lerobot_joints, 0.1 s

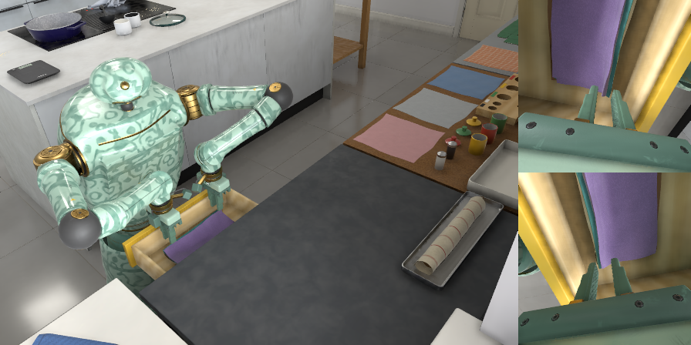R joints 113 21 -108 136 -127 91 -3, 347 -66 745, 0 0 -100, 100 1 0, 22. L joints 121 34 -119 144 -125 81 -3, 345 134 744, 0 0 -100, -100 -2 0, 22. Torso joints 143. Base. Camera 1297 -563 1734, -58 55 -60, 72 69 -6
{"right_j1.pos": 112.7, "right_j2.pos": 21.5, "right_j3.pos": -108.1, "right_j4.pos": 135.7, "right_j5.pos": -126.7, "right_j6.pos": 90.7, "right_j7.pos": -2.6, "right_grip.pos": 20, "left_j1.pos": 121.2, "left_j2.pos": 34.3, "left_j3.pos": -118.9, "left_j4.pos": 143.7, "left_j5.pos": -125.2, "left_j6.pos": 81.4, "left_j7.pos": -3.3, "left_grip.pos": 20, "t1.pos": 143.4, "forward.pos": 0.0, "left.pos": 0.0, "turn_left.pos": 0.0}

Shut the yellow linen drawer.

{"right_j1.pos": 115.7, "right_j2.pos": 22.5, "right_j3.pos": -105.0, "right_j4.pos": 135.2, "right_j5.pos": -122.1, "right_j6.pos": 92.0, "right_j7.pos": -5.6, "right_grip.pos": 20, "left_j1.pos": 124.6, "left_j2.pos": 35.5, "left_j3.pos": -115.9, "left_j4.pos": 143.5, "left_j5.pos": -119.5, "left_j6.pos": 82.7, "left_j7.pos": -6.7, "left_grip.pos": 20, "t1.pos": 143.5, "forward.pos": 0.0, "left.pos": 0.0, "turn_left.pos": 0.0}
